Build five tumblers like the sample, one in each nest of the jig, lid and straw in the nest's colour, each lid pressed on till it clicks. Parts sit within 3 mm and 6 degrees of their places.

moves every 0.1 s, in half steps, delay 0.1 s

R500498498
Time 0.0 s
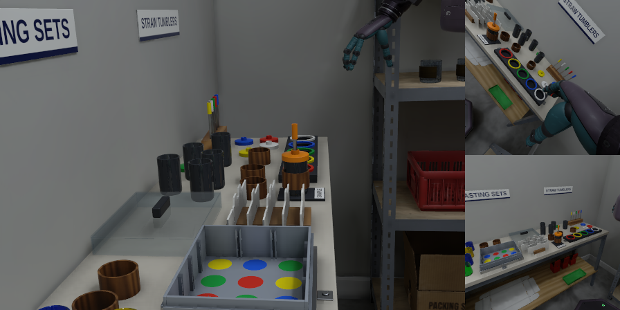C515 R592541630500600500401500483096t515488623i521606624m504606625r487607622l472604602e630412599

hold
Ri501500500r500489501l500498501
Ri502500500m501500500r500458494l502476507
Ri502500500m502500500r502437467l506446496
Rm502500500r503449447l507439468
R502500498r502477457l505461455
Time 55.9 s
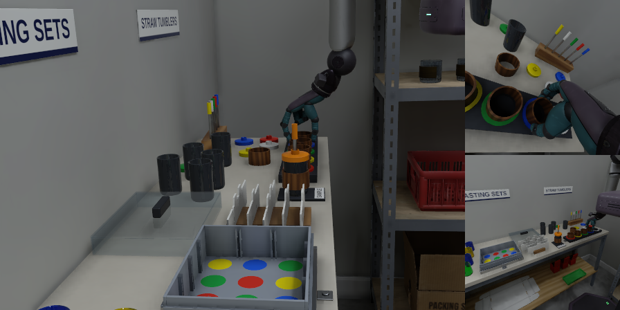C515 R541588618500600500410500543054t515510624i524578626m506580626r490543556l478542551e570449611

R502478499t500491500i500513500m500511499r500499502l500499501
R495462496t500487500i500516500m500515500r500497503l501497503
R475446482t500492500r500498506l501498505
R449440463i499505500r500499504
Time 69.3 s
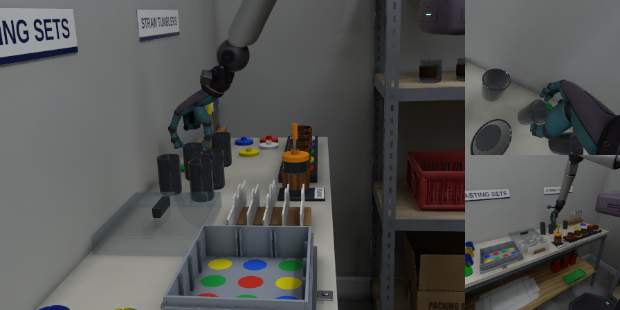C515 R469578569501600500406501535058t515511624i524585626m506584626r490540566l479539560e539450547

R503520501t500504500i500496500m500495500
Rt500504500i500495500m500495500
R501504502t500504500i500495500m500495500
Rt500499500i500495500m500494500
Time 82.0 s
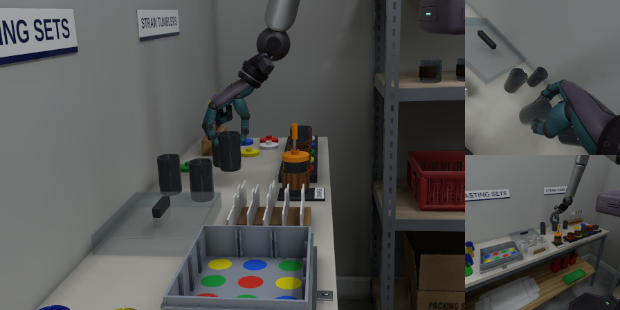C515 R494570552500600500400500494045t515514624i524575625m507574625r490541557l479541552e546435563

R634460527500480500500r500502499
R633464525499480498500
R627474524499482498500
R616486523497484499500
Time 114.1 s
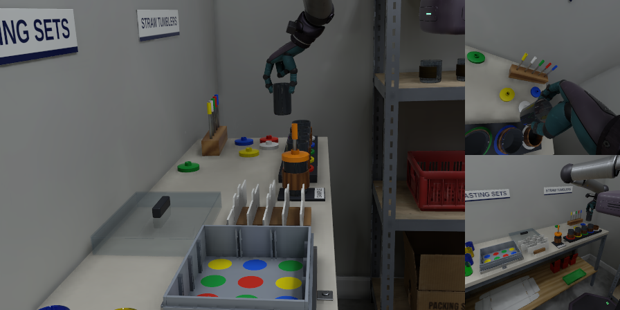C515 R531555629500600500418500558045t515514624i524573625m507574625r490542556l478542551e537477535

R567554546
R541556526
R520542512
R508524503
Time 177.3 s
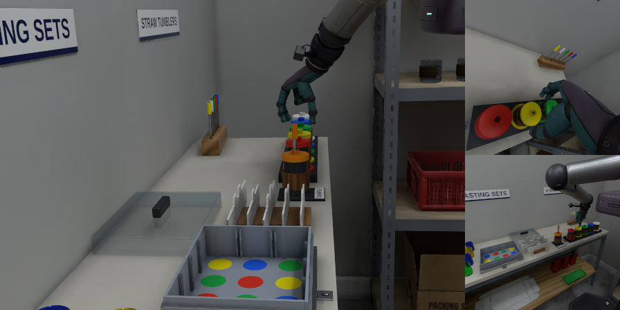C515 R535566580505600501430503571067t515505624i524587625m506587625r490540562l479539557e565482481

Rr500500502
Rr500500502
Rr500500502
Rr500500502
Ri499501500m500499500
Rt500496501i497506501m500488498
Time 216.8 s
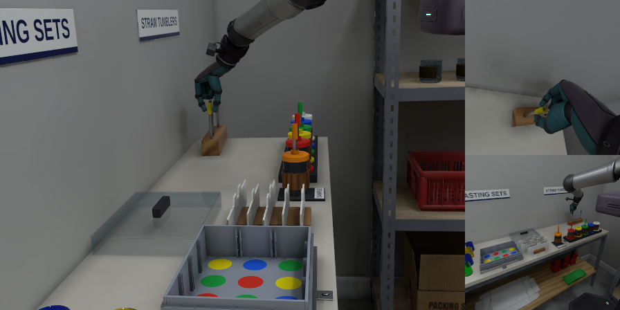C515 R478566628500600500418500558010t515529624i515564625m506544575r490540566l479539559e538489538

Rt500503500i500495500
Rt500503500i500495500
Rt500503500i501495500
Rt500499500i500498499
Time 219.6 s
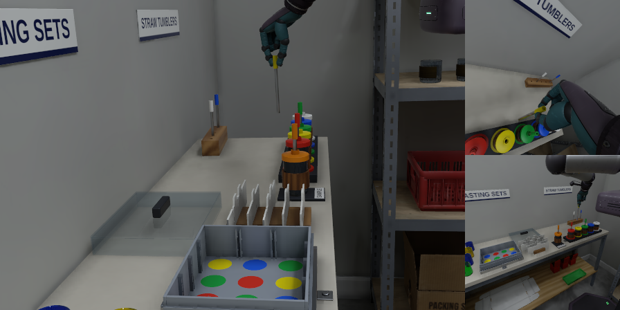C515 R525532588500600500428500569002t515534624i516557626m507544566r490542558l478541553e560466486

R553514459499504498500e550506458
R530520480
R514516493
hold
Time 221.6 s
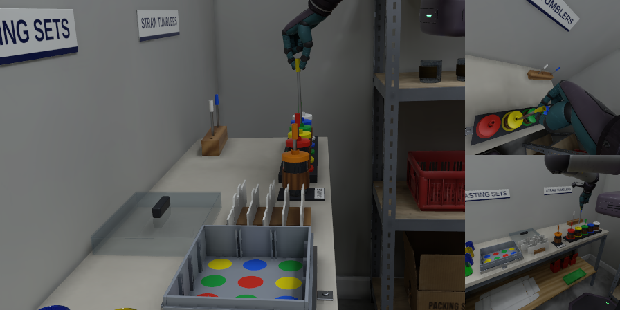C515 R536534579499600501430499571002t515534624i516557626m507544566r490542558l478541553e570468476

R504532503
R502538504
R502538504
R504536503
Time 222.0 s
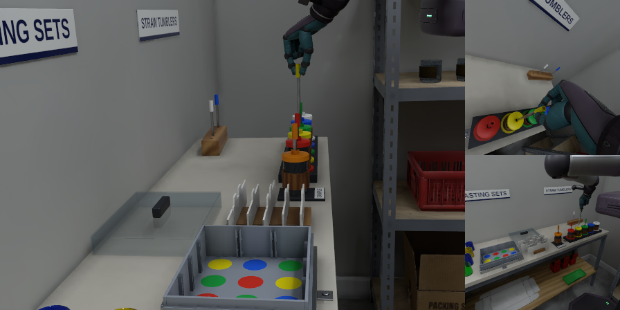C515 R536538580498600503430496571002t515534624i516557626m507544566r490542558l478541553e571472476

R503540501
R503546501
R503556501
R504564503
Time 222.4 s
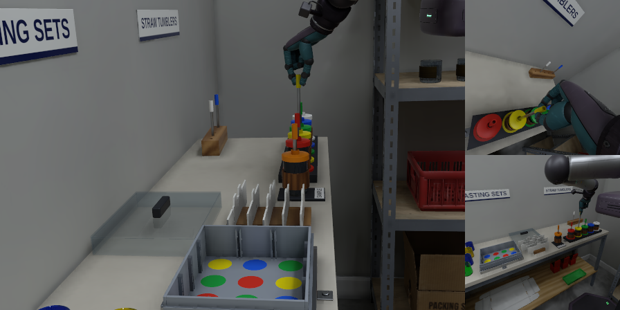C515 R536545580498600503430496571002t515534624i516557626m507544566r490542558l478541553e570477476

R504568503
R501568502
R503562501
R503554501
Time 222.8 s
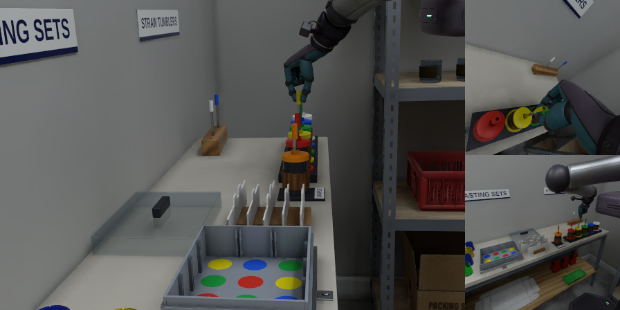C515 R536555580498600503430496571002t515534624i516557626m507544566r490542558l478541553e571486476

R503540501
R501528502
R501516502
hold
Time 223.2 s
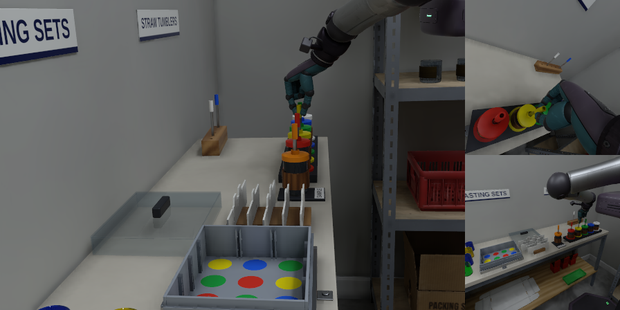C515 R536563580498600503430496571002t515534624i516557626m507544566r490542558l478541553e572491477

hold
hold
hold
R504498503t500503499i501497499
R504496503t501500500i500499500
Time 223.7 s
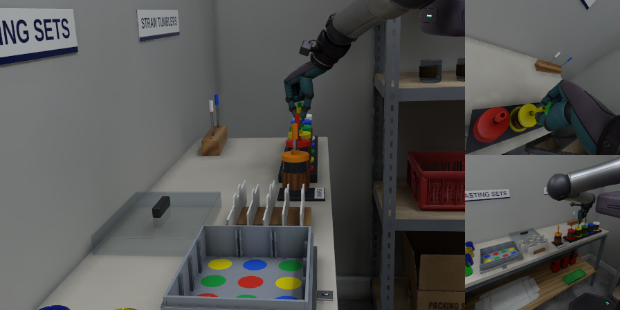C515 R536564580498600503430496571002t515534624i516557626m507544566r490542558l478541553e572492477

R504494503t500498500i500502500
R503490501t500496500i499504500
R501478502t500491500i499511499m500500502r500500502l500500502
R498462505i499510500m500499505r500499504l500499504
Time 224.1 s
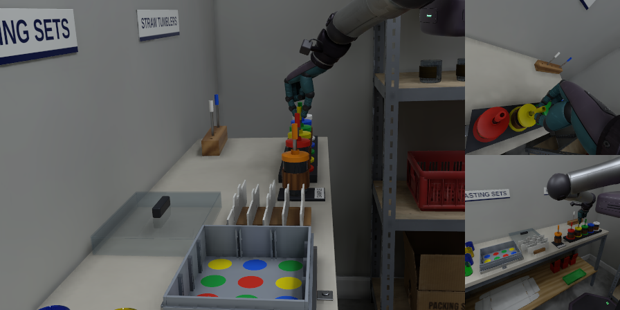C515 R536563580498600503430496571005t516532624i516559626m507544566r490542558l478541553e572492477

R484444522t500496500r500499504e473466514
R463434542m500500505r500499505l500500503e451462532
R439444565m500499503r500499503l500500502
R422462584m500500502r500500502
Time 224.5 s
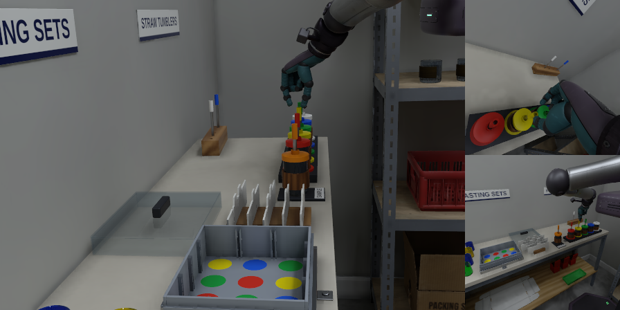C515 R533556582498600503430496571016t516525624i515569626m507543571r490540563l478540557e569487479

R412480595497500499500m500500502r500500502l501500501
R408490600l501500501
R407494603e424496605
R407496603500500500500l500499501e434500607
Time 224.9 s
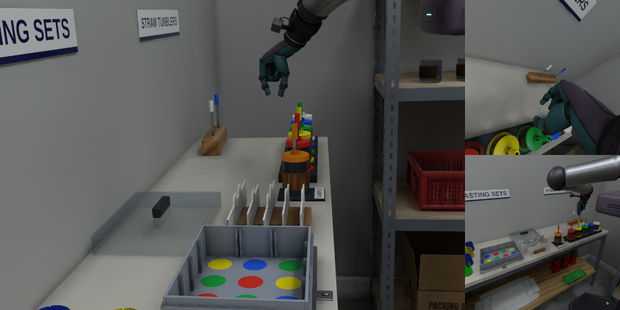C515 R520551596498600502430498571016t516525624i515569626m507543574r490540566l479540558e555483493

R407496603500500500500e441500607
R406498601e448500608
R406496601500500500500e454500612
R406498601e461500615
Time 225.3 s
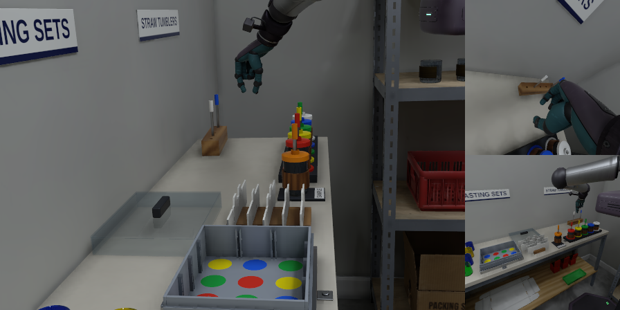C515 R504551612499600501430499571016t516525624i515569626m507543574r490540566l478539559e544483510

R408500600500500500500e467504619
R410504596498500501500e474508619
R419512587
R432522574
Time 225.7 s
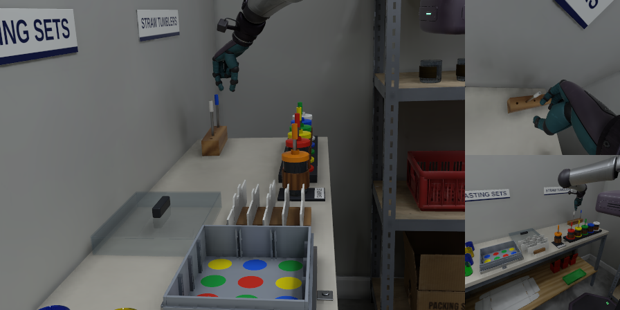C515 R489551628500600500429500571016t516525624i515569626m507543574r490540566l478539559e538483529

R454528551500500500500
R474530527
R490522512
hold
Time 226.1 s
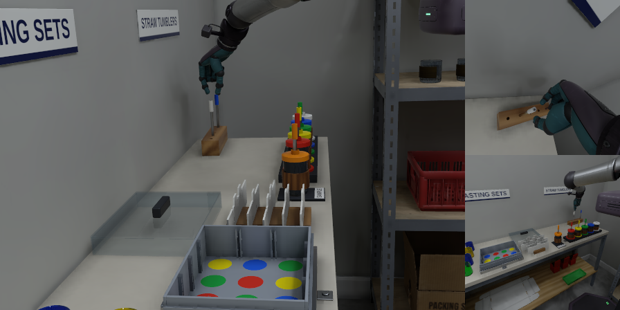C515 R480555638500600500429501571016t516525624i515569626m507543574r490540566l478539559e537485542

hold
hold
hold
hold
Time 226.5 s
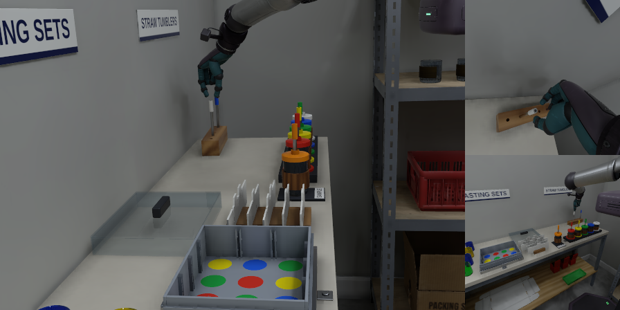C515 R479557638500600500429500571016t516525624i515569626m507543574r490540566l478539559e537486543

hold
hold
R502498499
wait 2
R500508500t500501500i500497499
R499518498t500505499i501493498m500500498r500500498l501500498
R500530500t499500500i500498500m499500500r501500500l501500500
R500536500t500503500i500496500m500500499r500500499l501500499e505526506
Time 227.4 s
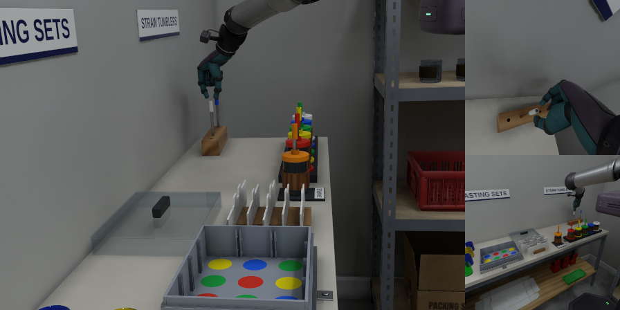C515 R479559638500600500429500571011t516528624i516564624m507543573r490540565l479539558e537487543

R503534501t500503500i500497500m500500497r500500497l500501498
R503530501t500501501i500500501m500500501r500500501l500500501
R503522501t500502500i500498500m500500501r500500501l500500501
R502516499t499499500i499502500m500500502r500500502l500500502
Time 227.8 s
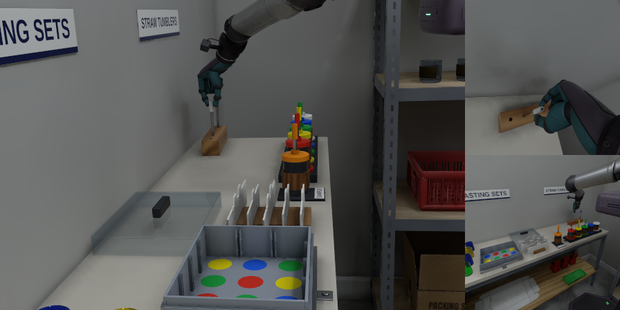C515 R479564638500600500429500571009t515529624i516564625m506543572r490540565l479539558e538490544

Rt500499500m500501501l500500501
hold
hold
hold
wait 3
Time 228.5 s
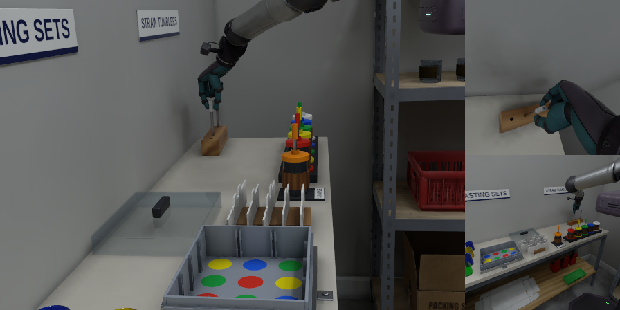C515 R479566638500600500429500571011t515528624i515565625m507544574r490540566l479539560e538491544

R503498501t500505500i501496500
R502498504
hold
Rt500504500i500496500
Rt500504500
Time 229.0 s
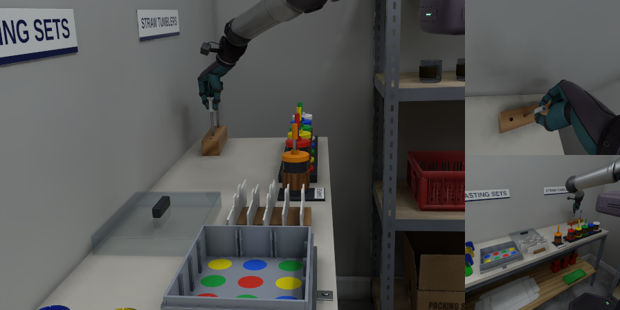C515 R479566638500600500429500571004t515533624i516561625m507544574r490540566l479539560e538491545

Ri500496500
Rt500501500i500499500
Rt500504498i501495498m500500499r500500499l500500499
Rt500506498i501494498m500500497r500500497l501500497
Rt500507498i501494498
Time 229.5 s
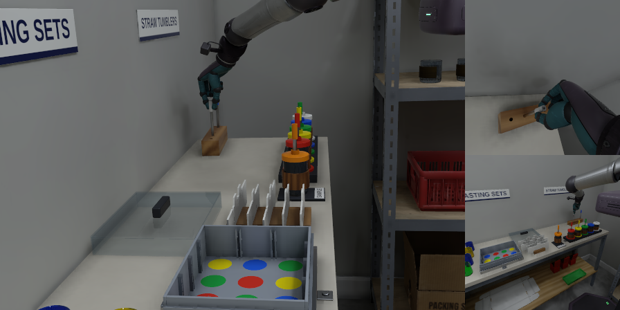C515 R479566638500600500429500571001t515535624i516559625m507544574r490540566l479539559e538491545

Rm500500497r500500497l501500497
Rm500500497r500500497l500500498
Rm500500497r500500497l500500498
Rt501506498m500500497l500501498
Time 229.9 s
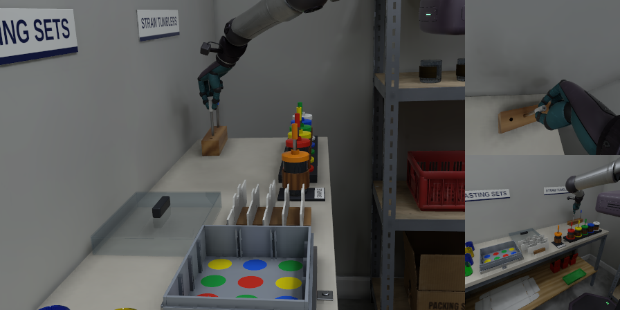C515 R479566638500600500429500571001t515536624i516558625m507544570r490540562l479539556e538491545

hold
Rm500500497r500501499l500501499
hold
hold
R502480499r499501499l500501499
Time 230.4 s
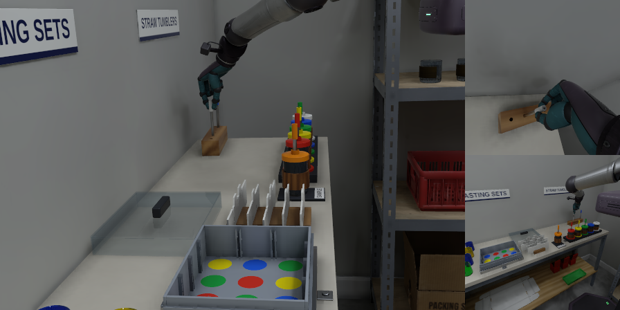C515 R479566638500600500429500571001t515536624i516558625m507544566r490540559l479540554e538491545

R502462499
R502440499
R507430501e495470487
R525422500
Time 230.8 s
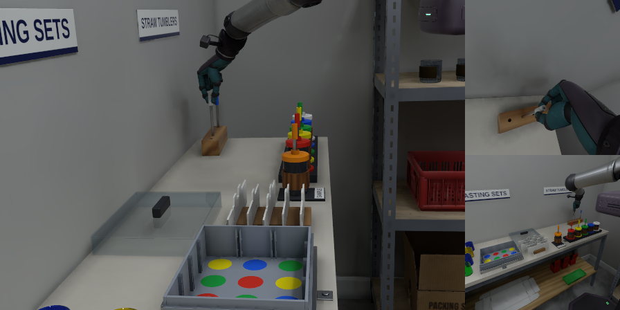C515 R479560638500600500429500571001t515536624i516558625m507544565r490541559l478541553e538488544

R550420501
R580426499e496458466
R606434501e498460465
R622446500e499468469
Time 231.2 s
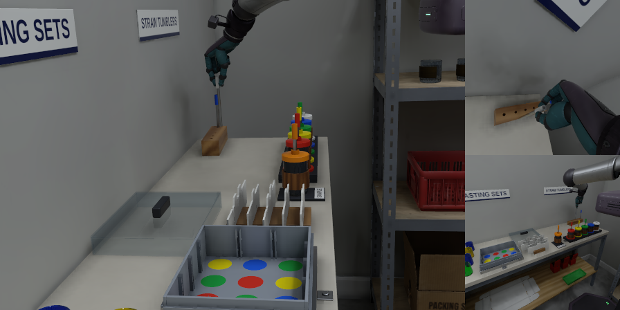C515 R487548638500600500430500571001t515536624i516558625m507544565r490541559l478541553e537482540

R629452501e500472475
R631454500e501474479
R632456501e500476491
R632456501e499476498
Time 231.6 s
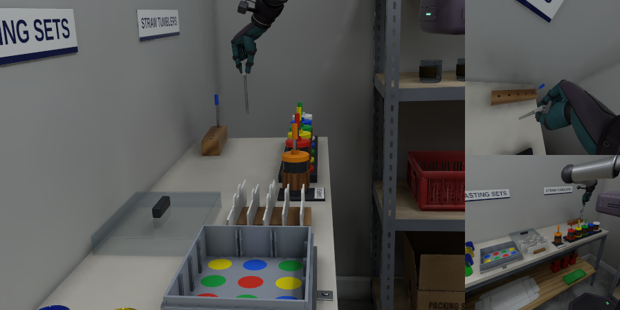C515 R507540638500600500430500571001t515536624i516558625m507544565r490541559l478541553e537477535

R632458501e498476505
R633460500e498476513
R631464500e497480520
R620476501t502506499r500501499e497486529
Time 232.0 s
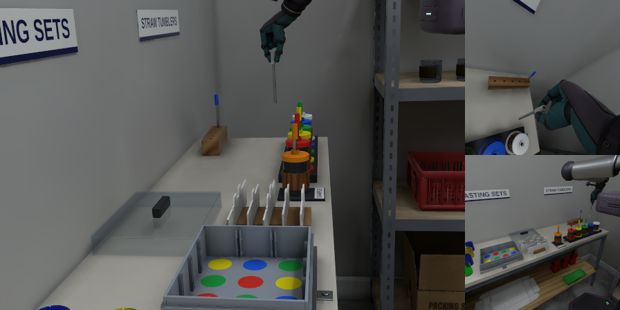C515 R528533639500600500430500571001t515536624i516558625m507544565r490541559l478541553e537473535

R604490500e497492529
R572506501e498502526
R545518499
R521518501
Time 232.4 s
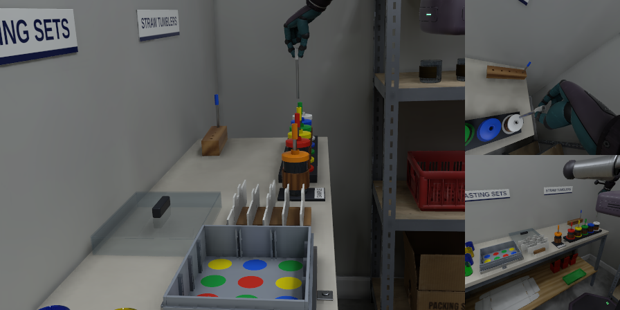C515 R543532639500600500429500571001t516536624i516558625m507544565r490542558l478541553e536471539

R510510502
hold
hold
hold
hold
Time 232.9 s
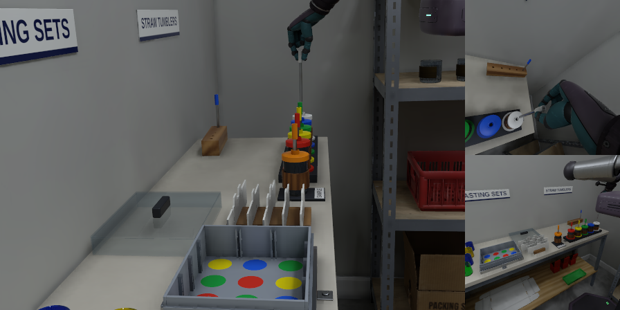C515 R545534639500600500429500571001t516536624i516558625m507544565r490542558l478541553e536472540

hold
R504510500
R507522501
R507534501
R504538500
R503538501e501526502
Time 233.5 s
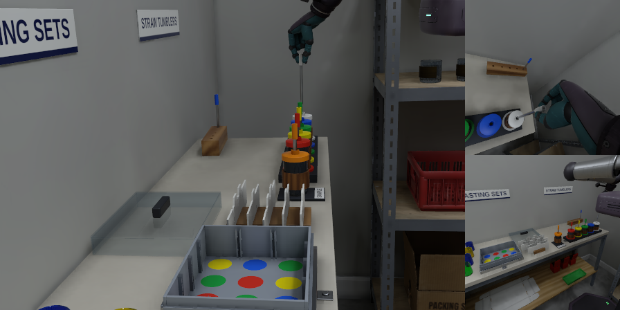C515 R545536639500600500429500571001t516536624i516558625m507544565r490542558l478541553e536474541

R502536499e502528499
R503540501
R503546501
R503556501
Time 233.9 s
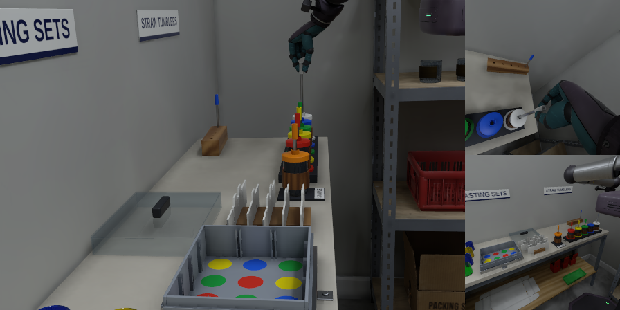C515 R545543639500600500429500571001t516536624i516558625m507544565r490542558l478541553e536478541

R502564499
R502568499e505542502
R504570498e507546501
R504564500e507544501
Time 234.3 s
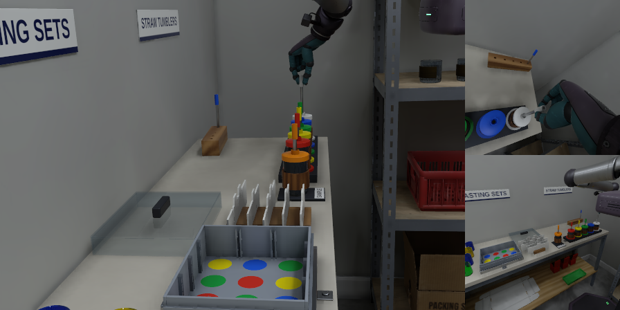C515 R545552639500600500429500571001t516536624i516558625m507544565r490542558l478541553e537483542

R502554499
R503540501
R503528501
hold
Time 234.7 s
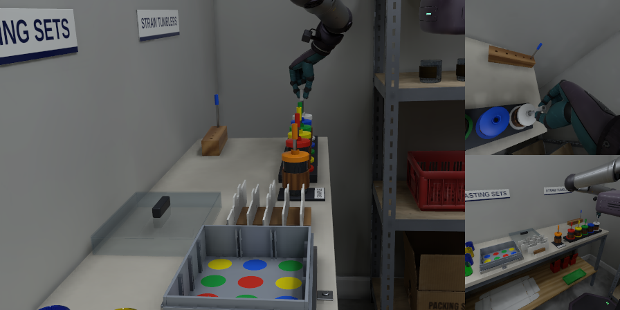C515 R545562639500600500430500571001t516536624i516558625m507544565r490542558l478541553e538489542

hold
hold
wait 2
R502498499t500503499i500497499
R502496499t501500500i500499500
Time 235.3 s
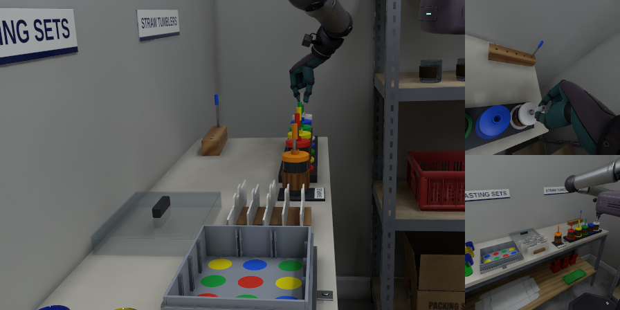C515 R545564639500600500429500571001t516536624i516558625m507544565r490542558l478541553e538490542

R500494500t500498500i500502500
R500492500t500496500i500504500
R502478499t500490500i500510500m500500502r500500502l500500501
R498462501t499491500i499508500m500498504r500498503l500500503
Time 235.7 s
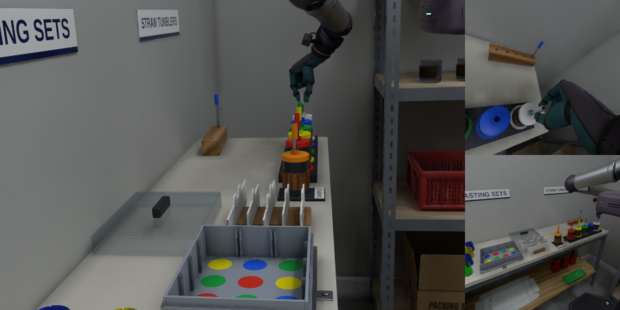C515 R545563639500600500429500571004t516533625i516560625m507544565r490542558l478541553e538490542

R479444511t499494500m500498504r500497504l500498505
R451434523t499499500m500498504r500498504
R421444539m500500502r500500502l500500502e493460508
R399462548m500500502r500500502l501500502e496474518
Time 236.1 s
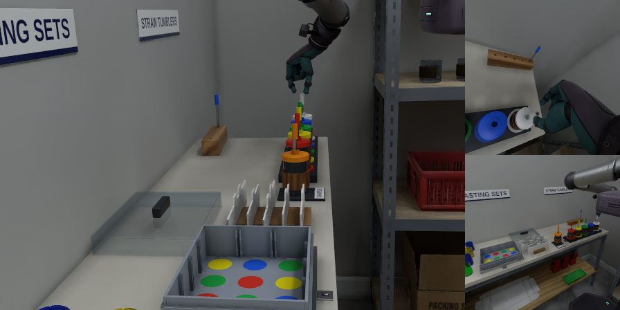C515 R542556640500600500430500571015t515525625i515568625m507542570r490539562l478540557e537485542

R385480556m500500502r500500502e498486526
R378488557e499488537
R377492558m499501502r500501502l500499501e501496545
R376496556e503500548
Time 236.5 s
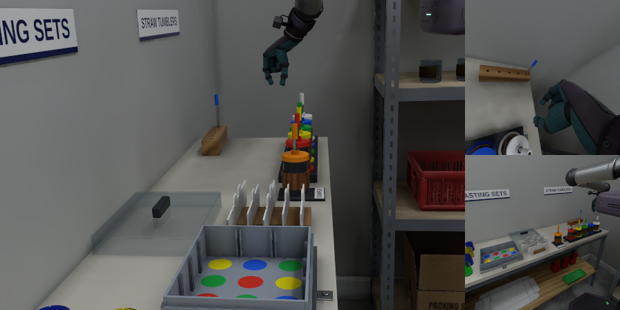C515 R525551648500600499429501571014t515525625i515568625m507542572r490539565l479540559e537481546

R377496558e505502556
R377498558m500501501e507506566
R378500557e512512570
R382504555e517516579
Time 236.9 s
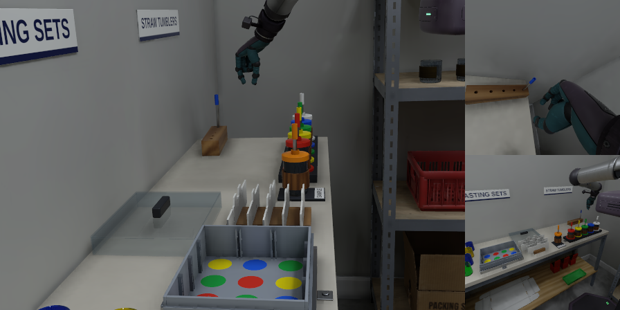C515 R505551658501600499429501571015t515525625i515569625m506543573r490540566l478539560e537481555

R394514548e521526584
R410522540
R440528527
R464530514
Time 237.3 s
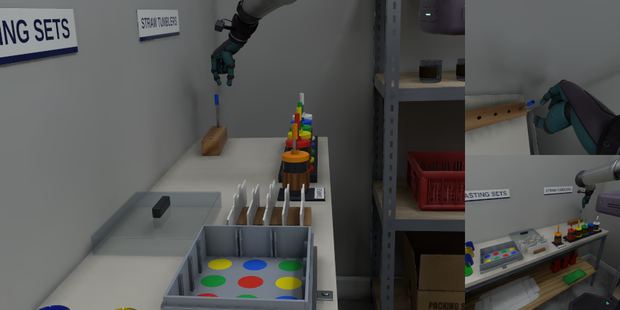C515 R486552666501600500429501571015t515525625i515569625m506543574r490540566l478539560e540484568

R487522505
R496512500
hold
hold
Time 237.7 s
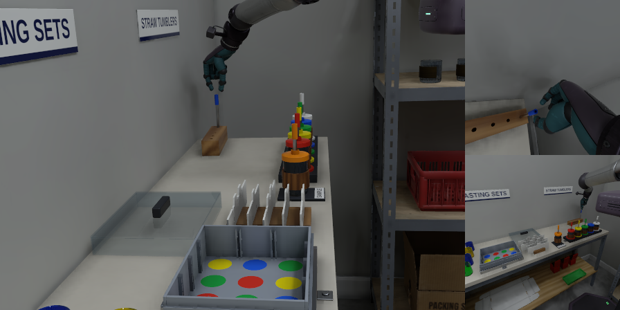C515 R482557668500600500429500571015t515525625i515569625m506543574r490540566l478539560e542486573

hold
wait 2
R504508498t500503499i500499500
R503518501t501508498i501494499m500500498r500500498l501501498
R503530501t500502500i500499500m500501500r500500499l501500500
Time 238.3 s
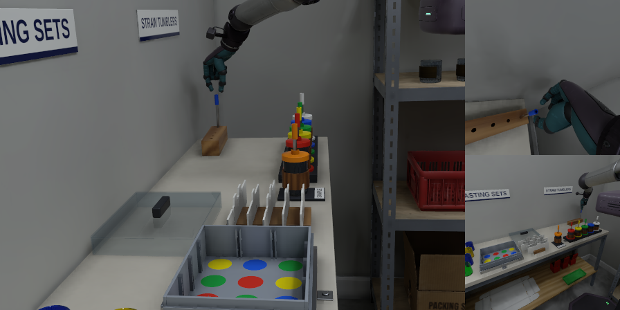C515 R482557668500600500429500571015t515526624i515569625m506543574r490540566l478539560e542487573

R503534501t500504499i500496499m500500499r500500499l501500499
R504534498t499498501i499500501m500500502r500500501l500500501
R501530497t500501500i500498500m500500501
R501524497t500498501i500500501
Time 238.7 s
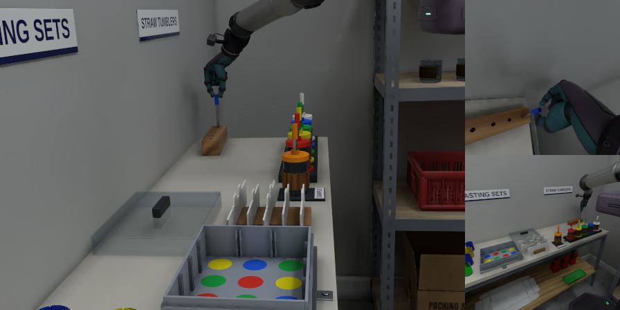C515 R482562668500600500430500571008t515531624i515565625m506543573r490540565l479539559e543489575

R502516499
hold
hold
hold
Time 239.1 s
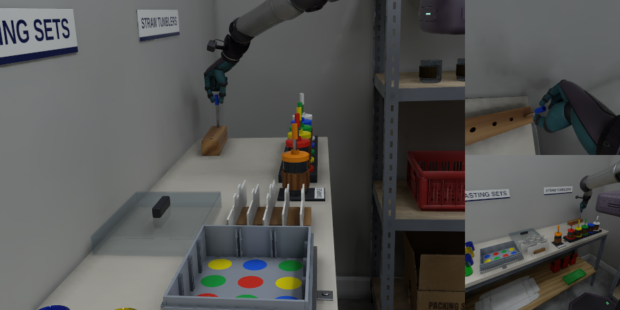C515 R482566668500600500429500571011t515529624i515565626m506543574r490540566l479539560e544491576

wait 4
Rt500506500i500493500
R504498498
Rt500506500i501493500
Rt500505500i501493500
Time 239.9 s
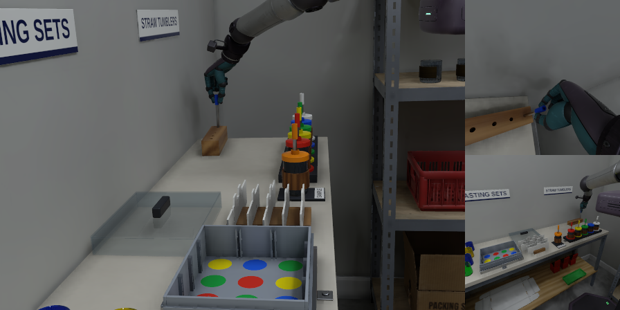C515 R482566668500600500429500571003t515533625i516560626m506543574r490540566l479539560e544491576

Rt500503500
Rt500504498i501494497l500500499
Rt500507497i501492496m500500497r500500497l500500497
Rt501508497i501494497
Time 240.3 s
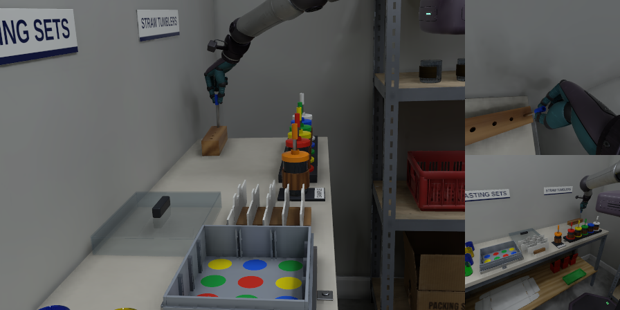C515 R482566668500600500429500571001t515534625i516557626m506543574r490540566l478539559e544491575

Rt501510498i501491498m500500497r500500497
Rm500500497r500500497l501501498
Rm500500497l501501498
hold
